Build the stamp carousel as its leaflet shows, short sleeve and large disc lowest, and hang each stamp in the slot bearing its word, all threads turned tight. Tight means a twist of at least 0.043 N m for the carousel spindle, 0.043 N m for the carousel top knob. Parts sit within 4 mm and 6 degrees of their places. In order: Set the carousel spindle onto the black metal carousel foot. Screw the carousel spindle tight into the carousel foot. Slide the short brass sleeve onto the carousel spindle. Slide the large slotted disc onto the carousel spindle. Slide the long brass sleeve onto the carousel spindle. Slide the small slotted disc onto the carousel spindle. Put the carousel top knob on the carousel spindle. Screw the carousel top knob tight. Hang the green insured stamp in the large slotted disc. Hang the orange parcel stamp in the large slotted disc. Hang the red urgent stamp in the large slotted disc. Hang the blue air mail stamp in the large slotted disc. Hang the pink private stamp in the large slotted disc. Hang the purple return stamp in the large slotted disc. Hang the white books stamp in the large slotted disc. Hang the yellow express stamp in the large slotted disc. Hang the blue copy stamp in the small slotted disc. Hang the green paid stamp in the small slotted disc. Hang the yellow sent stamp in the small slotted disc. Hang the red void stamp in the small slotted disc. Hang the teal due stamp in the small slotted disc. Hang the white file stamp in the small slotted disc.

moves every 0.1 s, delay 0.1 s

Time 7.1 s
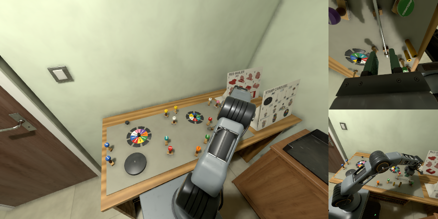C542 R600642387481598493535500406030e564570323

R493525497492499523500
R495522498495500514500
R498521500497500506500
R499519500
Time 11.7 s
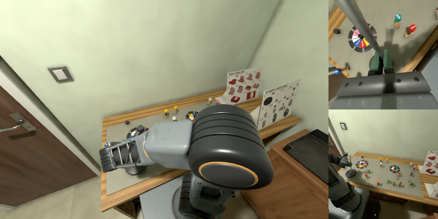C542 R469627323528570566592500461007e523538273

R450514478513492495500
R461511483510494496500
R473508489507497497500
R486504495504498499500
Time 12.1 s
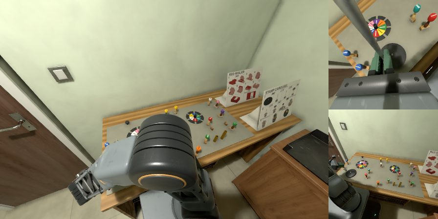C542 R450632314524556579596500471007e500543273

hold
hold
hold
R505500503500501499500
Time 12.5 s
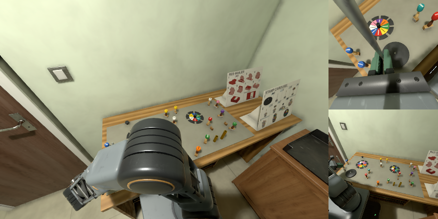C542 R447633313523554581596500473007e496545272

R511501507
R519502511
R523503514
R522505513
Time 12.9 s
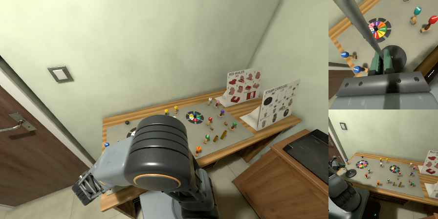C542 R453633317524554581596500472007e498544273

R517506510
R510505505
R504504502
hold
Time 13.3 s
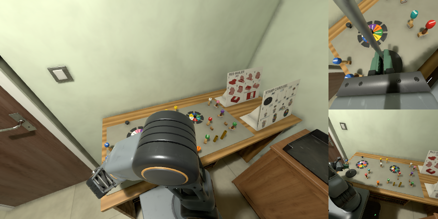C542 R460636320524554581596500472007e501543275

R500501500
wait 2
R500500500
R500501500
R500503500
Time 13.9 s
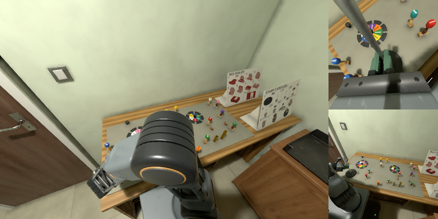C542 R460636320524554581596500472007e501543275

R500505500
R500505500500499501500
R500500500500500500500
R500500501499500500500
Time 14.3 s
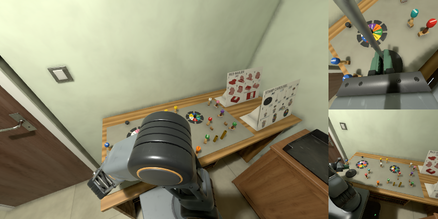C542 R459637321523553581596500472007e499543275

hold
hold
hold
hold
R500500499
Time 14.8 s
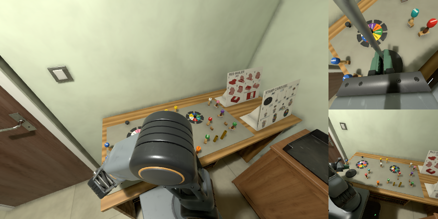C542 R460637321523554581596500472007e500543275

R501500499
R502501499
R501500501
hold
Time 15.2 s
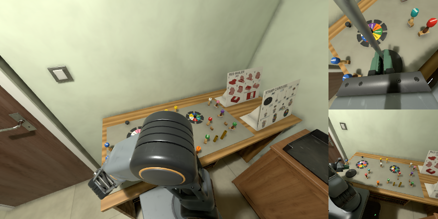C542 R460637320523554581596501472007e500543275

R500500502
R499500501
R498501500
hold
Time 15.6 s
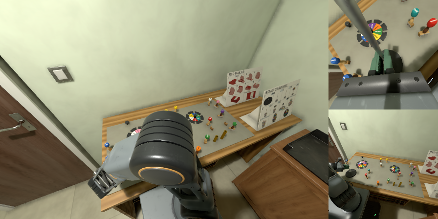C542 R460637320523554581596500472007e500543275

R499500499
R500499498
R501500498
R502500499
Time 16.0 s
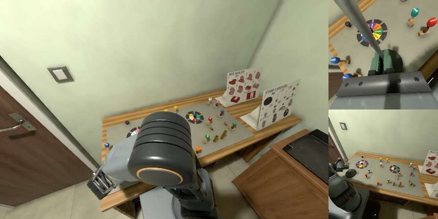C542 R459638320523554581596500472007e500543275

R503500500
R503499501
R502499502
R501500503500500499500
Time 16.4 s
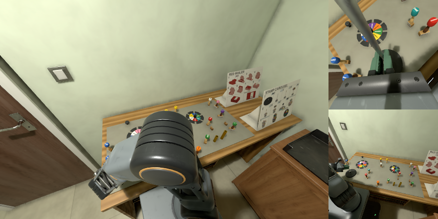C542 R460638320523554581596501473007e501543275

R499500503
R498500502
R497500500
R498500499
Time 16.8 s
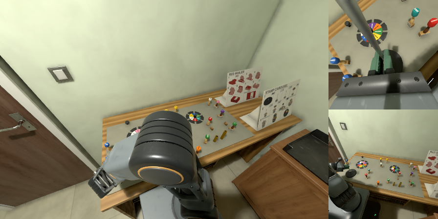C542 R460638321523555581596500472007e500543275

R500501499
R502502499
hold
hold
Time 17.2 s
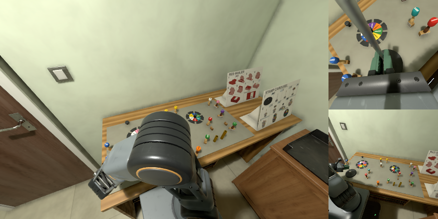C542 R460638320523554581596500473007e499544275

hold
R500501500
R500503500
R500505500
R501506501
